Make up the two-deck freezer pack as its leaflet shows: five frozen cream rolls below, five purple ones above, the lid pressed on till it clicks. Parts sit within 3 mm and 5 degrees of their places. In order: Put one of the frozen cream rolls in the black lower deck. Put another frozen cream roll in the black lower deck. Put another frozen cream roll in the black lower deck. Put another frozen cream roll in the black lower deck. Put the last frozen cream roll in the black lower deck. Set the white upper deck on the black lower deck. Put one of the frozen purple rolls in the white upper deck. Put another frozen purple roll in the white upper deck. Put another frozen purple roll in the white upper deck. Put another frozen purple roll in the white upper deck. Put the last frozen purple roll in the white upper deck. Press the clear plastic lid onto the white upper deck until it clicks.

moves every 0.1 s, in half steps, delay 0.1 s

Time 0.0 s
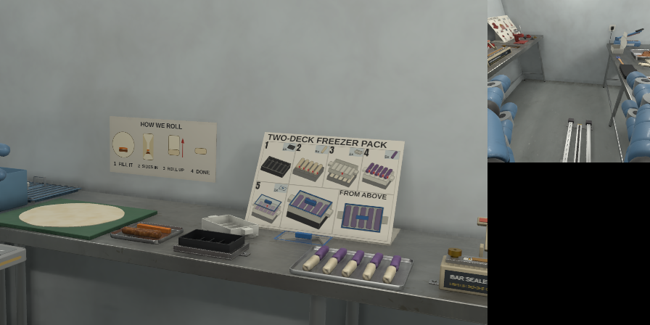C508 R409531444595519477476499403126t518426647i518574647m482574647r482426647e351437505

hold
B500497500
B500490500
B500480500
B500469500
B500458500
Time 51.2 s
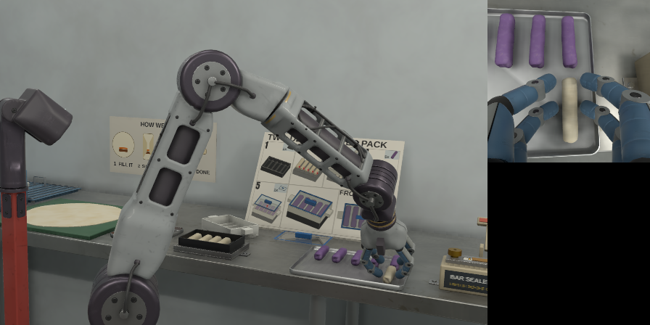C508 R583599565528580553593492463025t518480646i518520647m482520647r482480646e485501517

Rt500504500i500495500m500495500r500505500
Rt500501500i500498499m500497499r500502499
Ri500498499r500502499
R502502501
R502500501
R500492500
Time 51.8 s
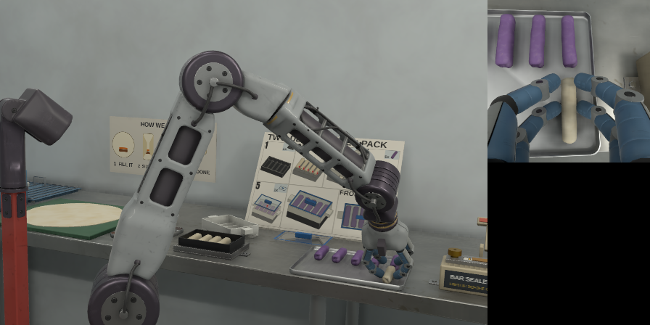C508 R583599565527580554593494463014t518484646i518514646m482516647r482483646e486501517

R499480502
R493462503
R483450508
R455448521m500498499
R429460535
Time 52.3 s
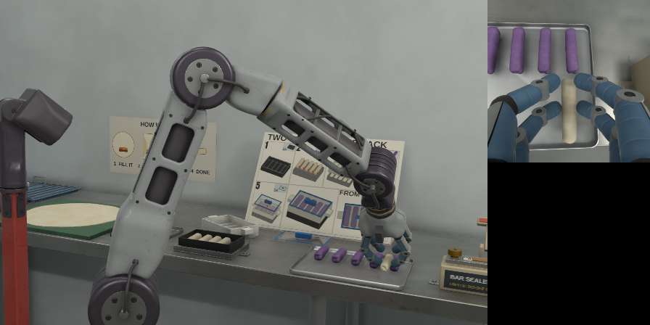C508 R580591566527580554593494463014t518484646i518514646m482516647r482483646e482500516

R407478547498500499500
R401492550
R397498552498500499500
R397500552
R397500552498500499500
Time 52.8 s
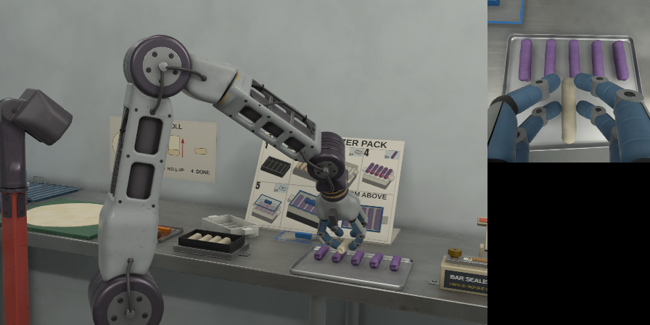C508 R557587578528580553592492463014t518484646i518514646m482516646r482483646e462495515

R397500552
R395500551
R395500551500500500500
R397500552498500499500
R397500552
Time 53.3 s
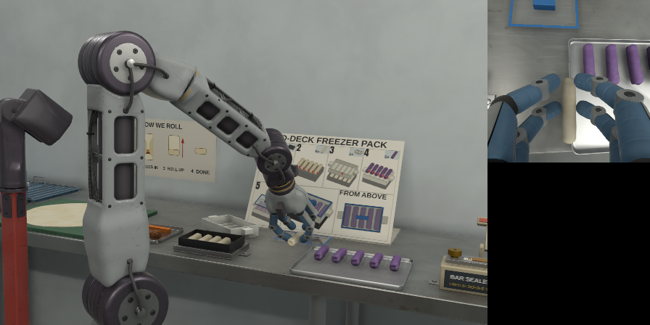C508 R531587591530580552592491462014t518484646i518514646m482516646r482483646e446494509

R397500552
R398498550500500500500
R403500549
R410502546500500500500
R425510537
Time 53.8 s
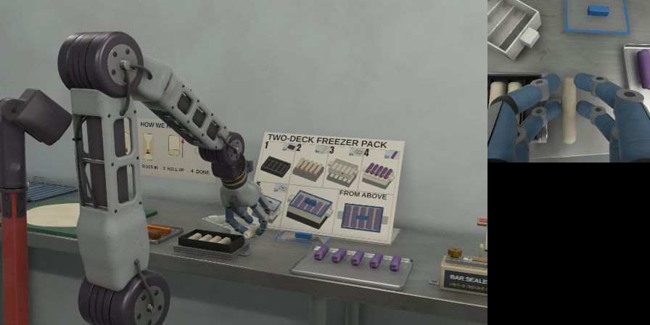C508 R506588603531581551592489462014t518484646i518514646m482516646r482483646e441495500

R444516528
R467520517
R486518507
R496512502
hold
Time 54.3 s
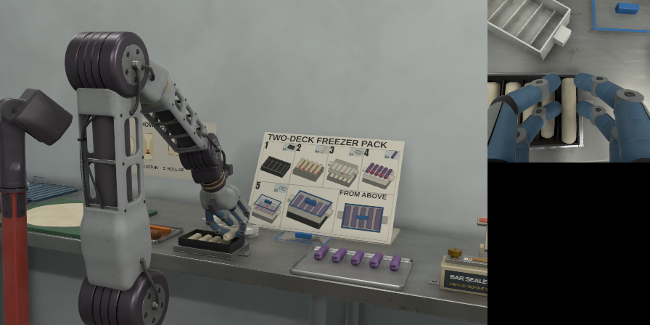C508 R496591608531581551592489462014t518484646i518514646m482516646r482483646e444495500

hold
hold
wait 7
Rt500498500i500502500m500501500r500499500
Rt500483503i500517503m500516503r500485503
Rt500464502i500538503m500536502r500464502
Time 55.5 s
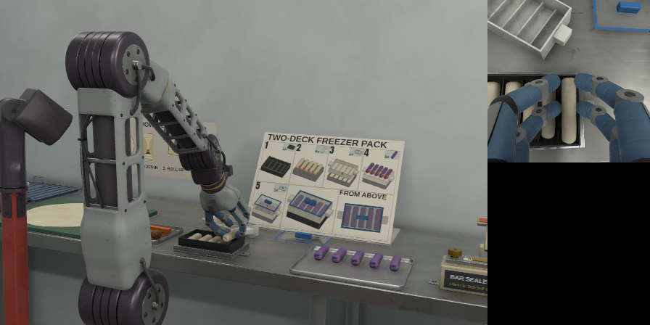C508 R496592608530581551592489462016t518482647i518515646m482517646r482483646e444495500

Rt500458500i500545500m500543500r500457500
Rm500533498
R500498500t500485497i500518497r500483497
R498488499
R496476499500498500500m500502499
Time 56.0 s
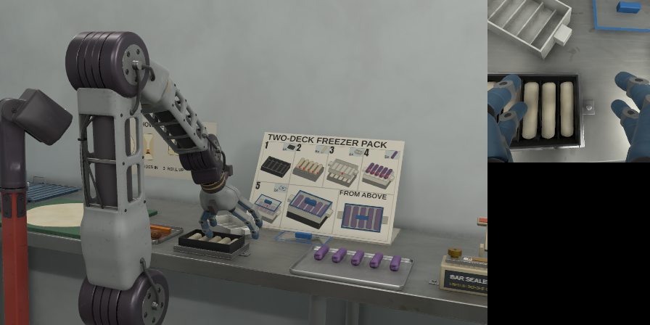C508 R496591608530581551592489462106t518438647i518560647m482561648r482440647e444495500

R494472501497492498500t500501500
R492478502492484497500t500501500
R492488502489478498500
R494492501489478498500
R494496501489476498500
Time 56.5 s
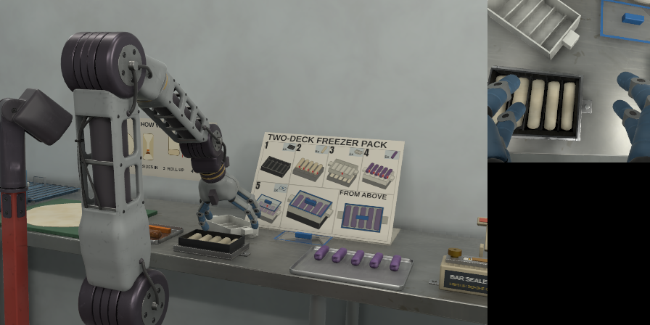C508 R494586608526583550595486474109t518438646i518563647m482563647r482437647e443495498

R494494501489476498500
R493496503488474497500
R493496503487472498500
R493496503485470497500
R492498502485468497500
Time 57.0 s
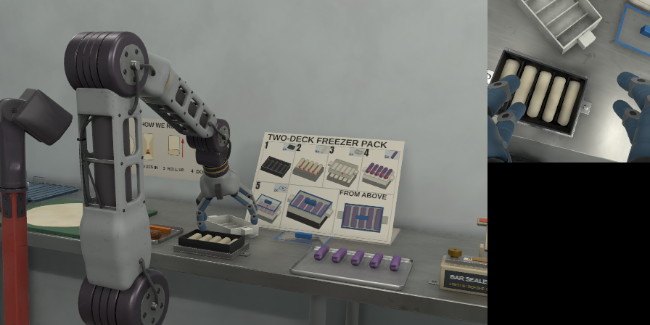C508 R492585609517587546598483497109t518438646i518563647m482563647r482437647e444495500

R491498503483466496500
R491498503483464496500
R489498505483462496500
R488500504483462496500
R488500504482462495500
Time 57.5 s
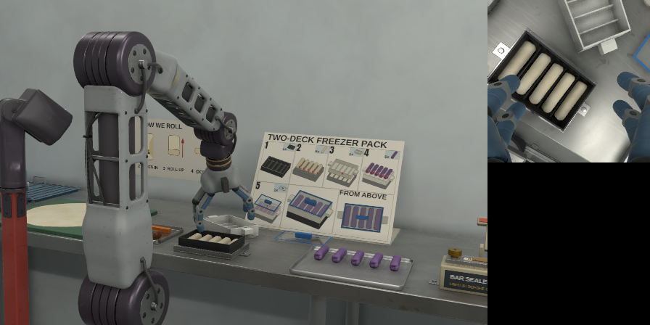C508 R489585609507593537593481530109t518438646i518563647m482563647r482437647e446495505

R489500502482462495500
R488500504483464496500
R489500505483464496500
R489502505483466496500
R491502503485468497500
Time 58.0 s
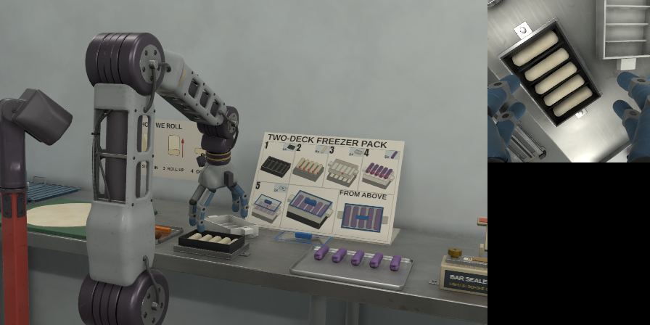C508 R487585610501597525580484558109t518438646i518563647m482563647r482437647e449494512

R491504503487470498500
R492504502487472498500
R493504503488476497500
R493502503489478498500
R493504503489478498500
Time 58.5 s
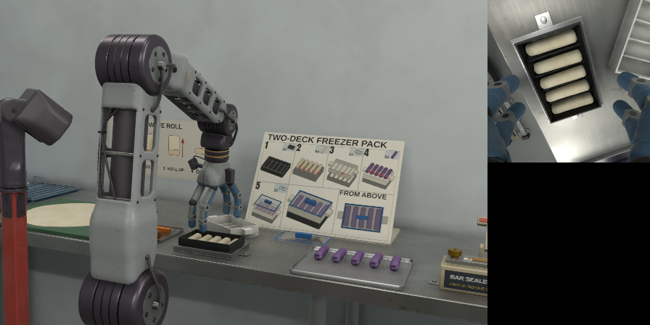C508 R484586610499599513562490578109t518438646i518563647m482563647r482437647e452495518

R495506504489480498500
R496506502491480496500
R496504502492482497500
R494506501492482497500
R496508502491482499500
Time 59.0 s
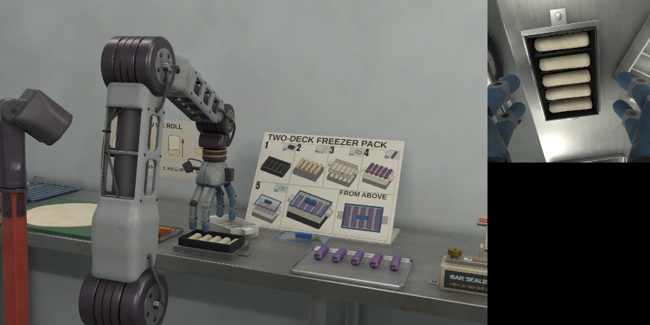C508 R483587610500600504546496589109t518438646i518563647m482563647r482437647e453495522

R497508501494486498500
R499508502496492499500
R500506500
hold
hold
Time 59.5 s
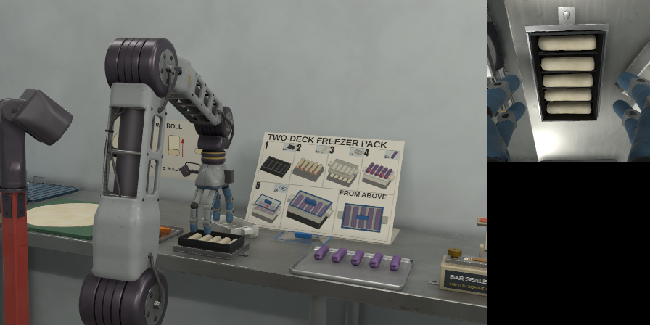C508 R483589610500600500538500593109t518438646i518563647m482563647r482437647e454496526

hold
R501500510
R505500522500504500500
R511502541500512500500
R516500556500522500500
R518502571500530500500
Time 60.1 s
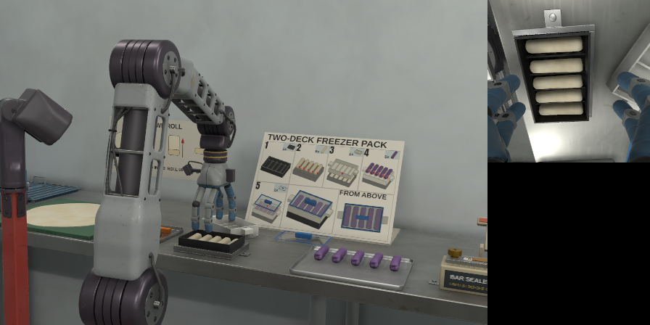C508 R484589616500600500543500590109t518438646i518563647m482563647r482437647e455496529

R521502578500534500500
R521504581500536500500
R521502581503536499500
R520502575503534499500
R518502567502532501500
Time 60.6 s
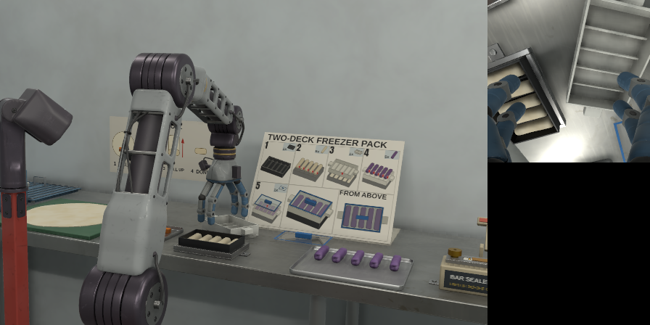C508 R489589635500600500568500574109t518438646i518563647m482563647r482437647e461501547

R515502558500526500500
R511502548500518500500
R509502534501510498500
R507500522
R502498511
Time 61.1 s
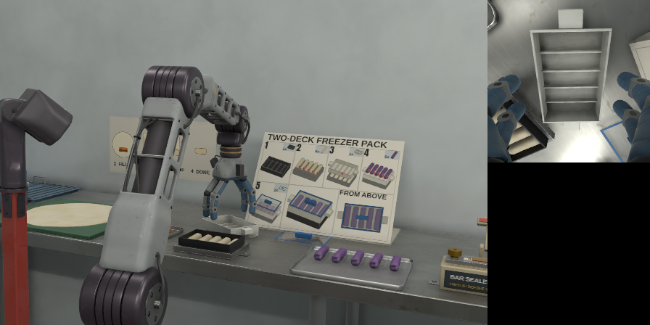C508 R492590648500600500579500561109t518438646i518563647m482563647r482437647e464507559

hold
R500500500
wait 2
R498510499
R497522498
R497538498
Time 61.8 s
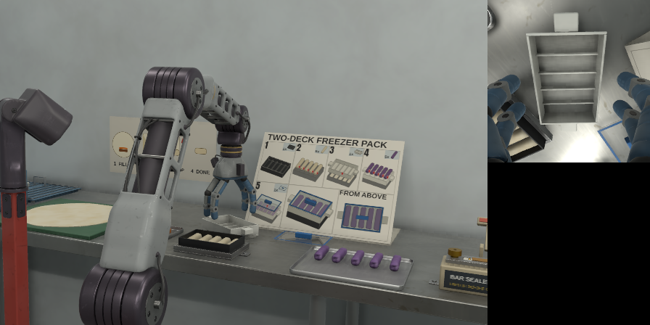C508 R492590649501600500579499561109t518438646i518563647m482563647r482437647e465508560

R498544499
R500540500
R500526500
R500512500
hold
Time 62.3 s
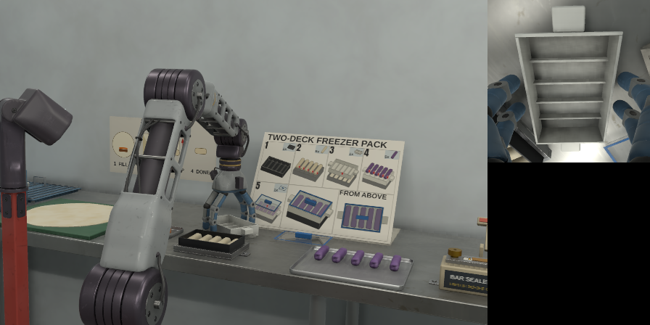C508 R492599648501600500579500561109t518438646i518563647m482563647r482437647e465509562

hold
Rt500502500i500499500m500498500r500502500
Rt500505500i500495500m500495500r500505500
Rt500508500i500492500m500492500r500509500
Rt500510500i500489500m500490500r500511500
Rt500508500i500489500m500489500r500511500
Rt500506500i500495500m500495500r500505500
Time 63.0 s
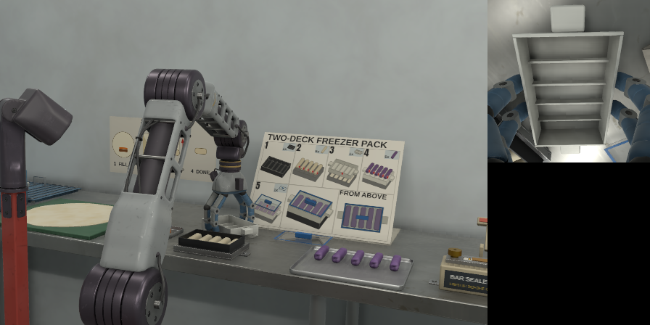C508 R492599648501600500579499561092t518447646i518554647m482554647r482446646e465509562

Rt500496501r500504501
Rt500500501i500491501m500490501r500510501
Rt500505501i500485500m500485500r500516500
hold
R500492500i500487500m500486500r500517500
R500482500
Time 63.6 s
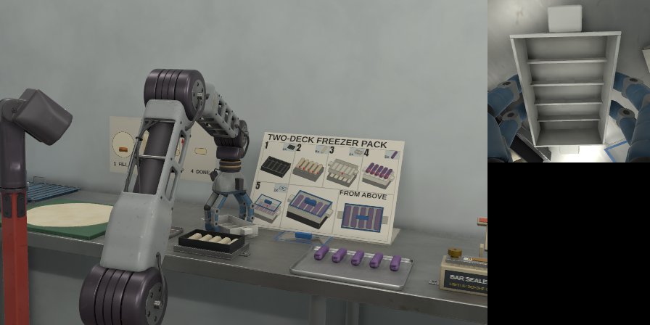C508 R492599648501600500579500561090t518446647i518551647m482551647r482446647e465509562

R499464497500498500500
R497452491500492500500
R493446471500484500500
R487452453500474500500
R483468434500468500500
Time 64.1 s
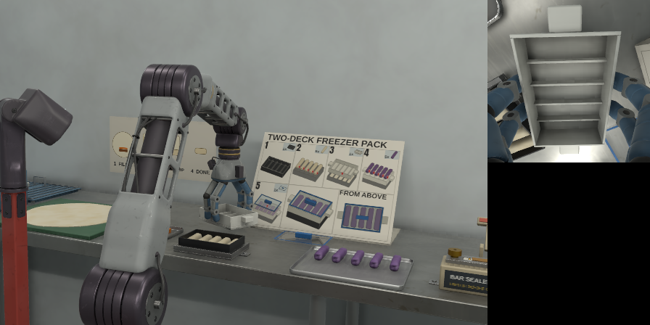C508 R491591646501600500576499565090t518446647i518551647m482551647r482446647e464507558

R479486422500464500500
R478496414499464502500
R477498411497464501500
R478498416498466499500
R480498425500468500500
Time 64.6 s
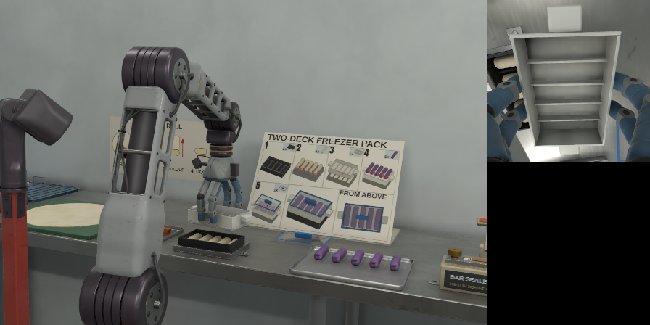C508 R486587624500600500551500586090t518446647i518551647m482551647r482446647e458499540

R482502436499478502500
R487504446499486502500
R491504463
R494504477
hold
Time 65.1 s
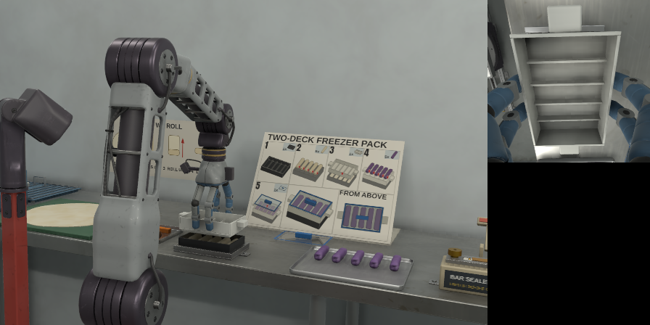C508 R482587611500600501537499593090t518446647i518551647m482551647r482446647e454496526

hold
hold
R502504501
R501508503
R502514504500502500500
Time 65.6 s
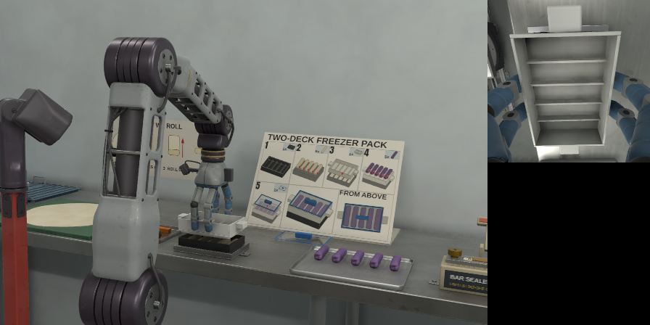C508 R482588610500600500537500593090t518446647i518551647m482551647r482446647e454495525

R501514503
R502514501
R500512500
R500510500
R500508500
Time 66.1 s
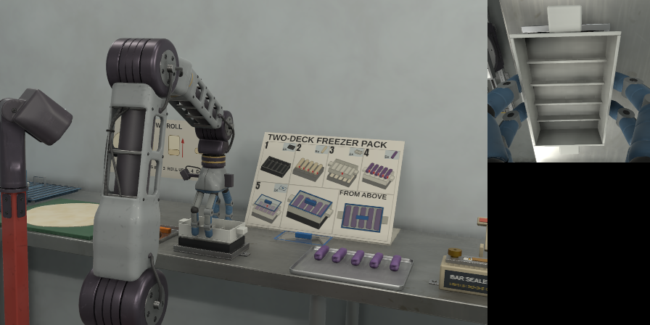C508 R482592611500600500538500592090t518446647i518551647m482551647r482446647e454496527

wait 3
Rt500504501i500491501m500490501r500512501
Rt500501500i500497500m500497500r500504500
Rt500499500i500501500m500501500r500499500
hold
Rt500499500i500501500m500501500r500499500
Rt500499500i500501500m500501500
R500492500t500497500i500503500m500503500r500497500
R500482500t500494500i500507500m500508500r500494500
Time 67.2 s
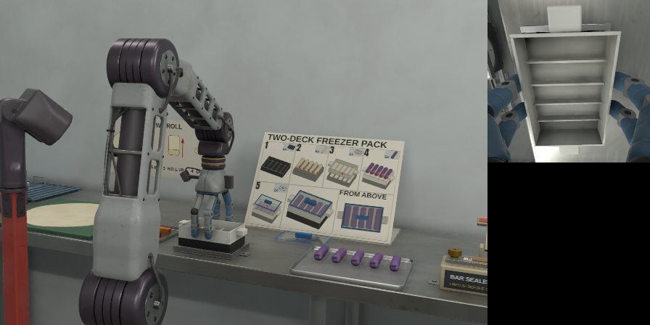C508 R482592611500600500538500592094t518444647i518554647m482554647r482444646e454496527

R500468500t500496500m500507500r500495500
R500464500
R498470499i500502500
R500480500
Rt500500499
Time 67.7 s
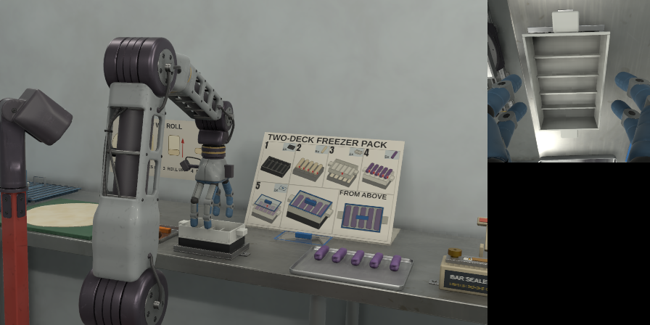C508 R482585611500600500538500592105t518439647i518560647m482561647r482439646e454495525

hold
R500500500
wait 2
R507492500500502500500t500504500i500497500m500496500r500504500
R518486498503506499500t500507500i500493500m500493500r500507500
R538486496507514500500t500510500i500490500m500490500r500510500
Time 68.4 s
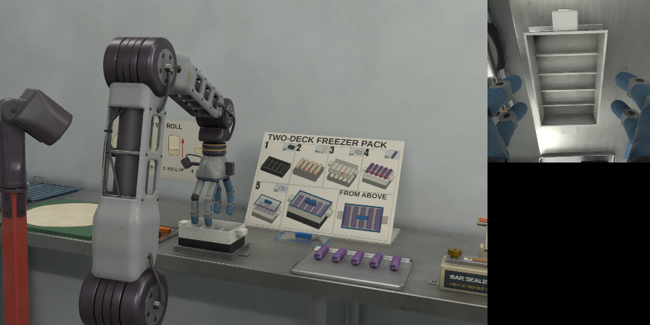C508 R483583611500600500539500592102t518441646i518559647m482559647r482441646e454495524

R554492495511524502500t500509500i500489500m500489500r500511500
R561496495514532504500t500507500i500489500m500489500r500512500
R559496493517536504500t500505500i500489500m500488500r500512500
R559498493518538505500t500505500i500488500m500488500r500512500
R558498495518538505500t500506500i500488500m500488500r500512500
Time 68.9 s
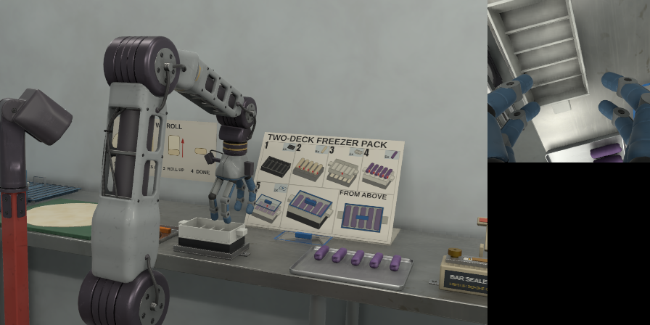C508 R496582610499599512560491580074t518453646i518543647m482543647r482458646e455495522

R559498493517538504500t500507500i500488500m500488500r500512500
R558498492518538502500t500508500i500488500m500488500r500512500
R559498493518538502500t500509500i500488500m500488500r500512500
R559498493517536504500t500510500i500493500m500495500r500505500
R559498493517536504500t500511500i500495500m500495500r500505500
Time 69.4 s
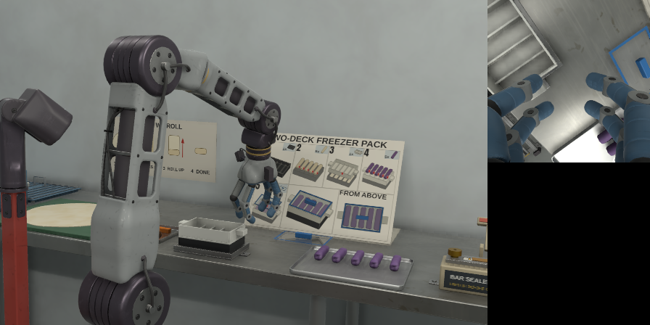C508 R511581609501596527583484554045t518465646i518526647m482525647r482475647e455495519

R558498492517538504500t500511500i500496500m500496500r500504500
R558498492518538502500t500501500i500496499m500496499r500504499
R559500491518538502500t500503499i500490498m500490498r500510498
R559500491518538505500t500502500i500499500m500499500r500501500
R559498491518538505500
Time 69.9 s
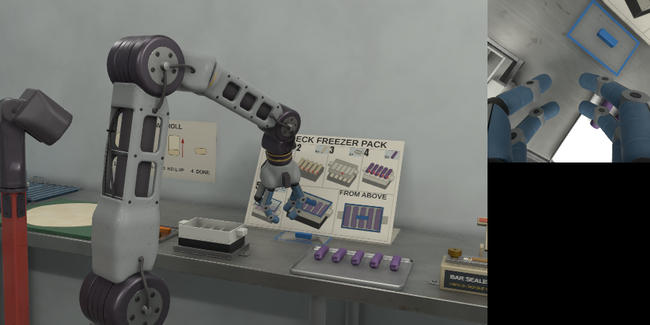C508 R526581607509591539596482521027t518475646i518518646m482518646r482482645e457495519

R559498491517538504500t500503501i500504501m500504501r500496501
R559500491518536502500t500501500i500498500m500498500r500502500
R558506492518536502500t500504498i500492497m500492497r500508497
R556512491517538504500t500501500i500501500m500501500r500499500
R549520491517536504500
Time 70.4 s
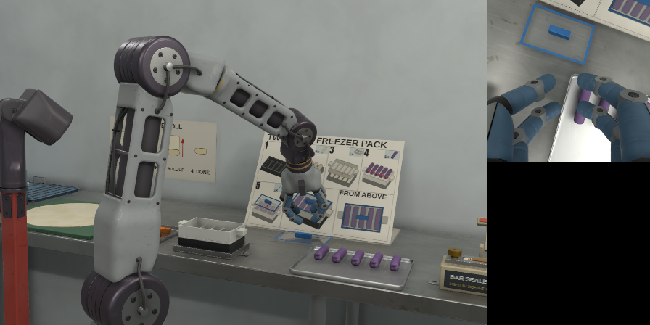C508 R540581605518586548598484491023t518479646i518517646m482517646r482483646e459495519

R542528491515534503500
R532538492513528502500r500497501
R522542495509522501500
R511536498506512502500
R504526501
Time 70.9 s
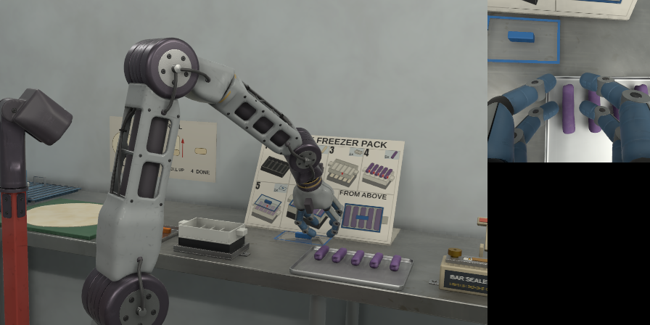C508 R550588604529581551592490463025t518479647i518520646m482520646r482479646e463496521

R503514499
hold
hold
hold
R498508499
R497518498
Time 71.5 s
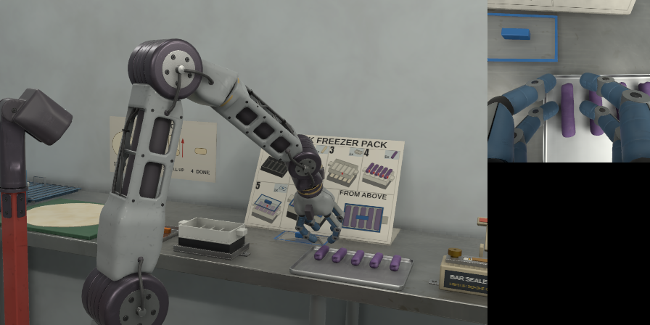C508 R551591604530580552592491462025t518479647i518520646m482520646r482479646e465496522

R498530499500498500500
R500534500500496500500
R500530500
R498520499
R500508500
